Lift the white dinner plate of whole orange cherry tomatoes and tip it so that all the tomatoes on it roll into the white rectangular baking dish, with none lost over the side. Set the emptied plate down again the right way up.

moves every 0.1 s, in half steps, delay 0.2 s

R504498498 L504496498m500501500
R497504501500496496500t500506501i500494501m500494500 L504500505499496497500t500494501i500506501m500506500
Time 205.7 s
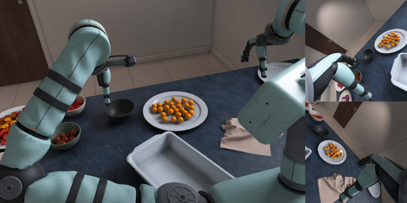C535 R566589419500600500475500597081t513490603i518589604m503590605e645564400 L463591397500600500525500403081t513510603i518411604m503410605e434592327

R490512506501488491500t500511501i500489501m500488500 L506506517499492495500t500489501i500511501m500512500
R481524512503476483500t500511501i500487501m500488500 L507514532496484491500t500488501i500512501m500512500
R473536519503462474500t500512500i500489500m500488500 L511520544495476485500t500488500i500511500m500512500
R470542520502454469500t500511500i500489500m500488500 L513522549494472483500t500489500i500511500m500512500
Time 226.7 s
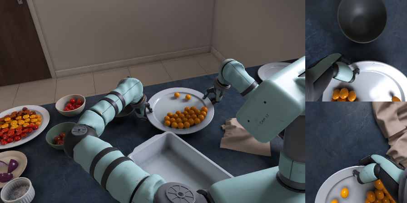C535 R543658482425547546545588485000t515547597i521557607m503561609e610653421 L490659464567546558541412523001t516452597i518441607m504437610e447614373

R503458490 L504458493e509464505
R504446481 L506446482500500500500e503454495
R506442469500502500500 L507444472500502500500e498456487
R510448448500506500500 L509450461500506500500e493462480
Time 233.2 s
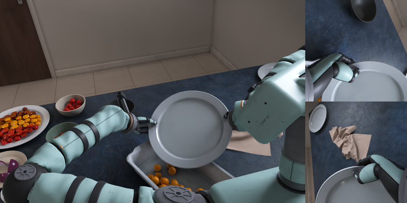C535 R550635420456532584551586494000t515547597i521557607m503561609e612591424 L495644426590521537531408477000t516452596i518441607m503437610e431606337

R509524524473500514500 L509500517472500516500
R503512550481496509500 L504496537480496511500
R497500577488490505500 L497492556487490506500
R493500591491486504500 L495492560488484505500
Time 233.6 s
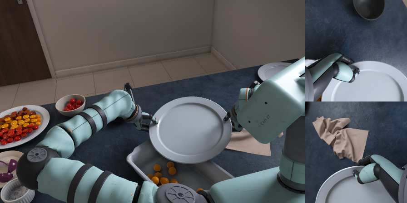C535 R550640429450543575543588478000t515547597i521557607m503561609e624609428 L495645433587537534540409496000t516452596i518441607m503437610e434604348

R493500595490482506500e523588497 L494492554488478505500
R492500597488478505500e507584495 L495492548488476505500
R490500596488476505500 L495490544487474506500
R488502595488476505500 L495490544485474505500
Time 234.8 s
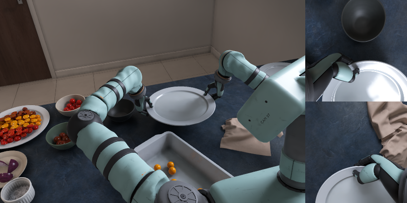C535 R543658482425552540546585475000t515547597i521557607m503561609e616641426 L490657465568551553540414532000t516452596i518441607m503437611e451607377

R500526493 L500530496
R500518496 L502518497
R500512496 L502512497
R500506496 L502508497
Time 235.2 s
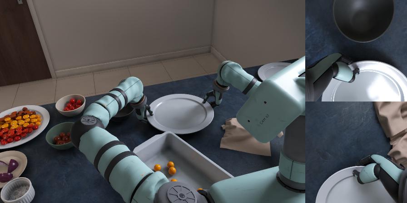C535 R543666482425551541545586476000t515547597i521557607m503561609e616647424 L490666465567551553541414532000t516452596i518441607m503437611e451611378

R502502497 L502502497
L502498497
hold
hold
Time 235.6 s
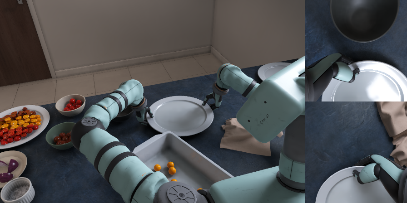C535 R543667482425551541545586476000t515547597i521557607m503561609e616648423 L490667465567552553541414532000t516452596i518441607m504438611e451612378

R501498498t503512491i499492498m500492498 L504498498t502487491i499510498m500507499
Rt501504498i500497500m500497500 Lt501496498i500504500m500502500
Rt500499500i500501500m500501500 Lt500501500i500499500m500499500
R501496498t500499500i500501500m500502500 L501496498t500501500i500499500
R504496500t500499500i500501500m500503500 L498496496t500501499i500499499m500497499
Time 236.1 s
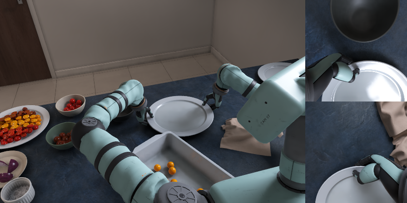C535 R543668482425552541545586476000t515546598i521557607m503561609e616648423 L490667465567552553541414532002t516453597i518440607m504438611e451612378

R511496502t500499500i500502500m500504500 L493498496t500502500i500498500m500497499
R518496506t500491502i499504499m500506499 L484498495t499508502i500496499m500494498
R523498509t499481505i498506498m500507497 L475498495t498522506m500493497
R524498510t498480505i497503498m501505497 L472498493t498524506i500501498m500495496
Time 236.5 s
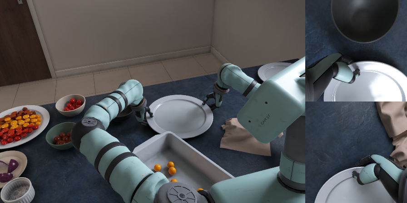C535 R544667483425552541545586475004t515544598i521560607m503562609e617648424 L489667465567552553541414532006t516456597i518437607m503437610e451612377

R524498510t499484504i498499499m501503497 L472500493t498518504i500504499m500499495
R523498511t499490502m501503498 L473498496t499509502m500501496
R523492511t500494501i499497500m501502499 L475492495m500501497
R519478507 L480476495t500502501m500501499
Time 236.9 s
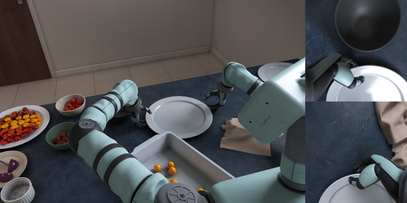C535 R550667485425552541545586475026t513524604i518563605m503562604e620648424 L483667464567552553541414532028t513479603i518438605m503438605e449613376

R515460502m500500501 L487458495i500501500m500502500
R520442493t500499500m499497501 L486442487m500502502
R522430485m499496501 L483430481
R524424482 L483424478
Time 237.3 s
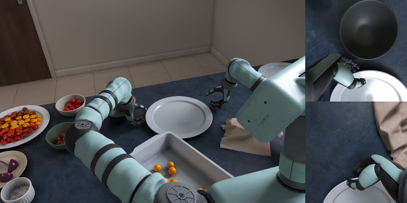C535 R553662487425552541545586475030t513519604i518561605m504564604e623644425 L479662463567552553541415532030t513481604i518440605m503439603e447609373

R523426481 L483426478
R519440483 L487442483
R514456487 L493458489
R508478493 L497476494
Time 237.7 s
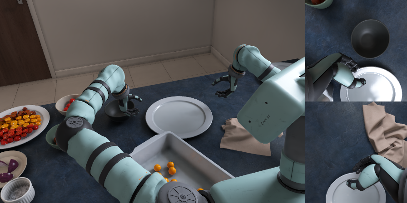C535 R558646483425552542545586476029t513519604i518560605m503560605e628636427 L475646459567552553541414532029t513481605i518440605m503440605e445603369

R504490498
hold
hold
hold
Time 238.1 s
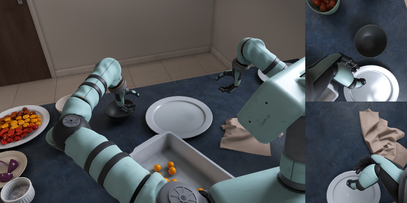C535 R559642482425552541545586475029t513519604i518560605m503560605e629634427 L474642458567552553541415532029t513481605i518440605m503440605e445601368

hold
hold
hold
R501498498
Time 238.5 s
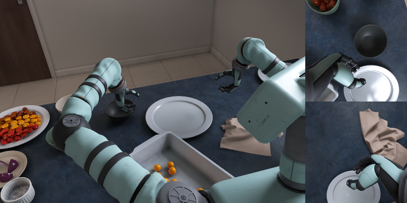C535 R559642482425552541545586475029t513519604i518560605m503560605e629634427 L474642458567552553541414532029t513481605i518440605m503440605e445601368

hold
hold
hold
hold
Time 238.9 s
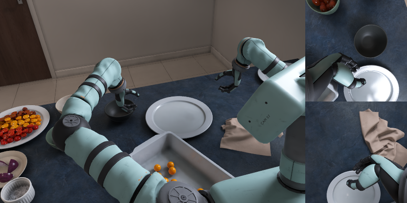C535 R559643483425552541545586475029t513519604i518560605m503560605e629634427 L474643458567552553541414532029t513481605i518440605m503440605e445601368

done
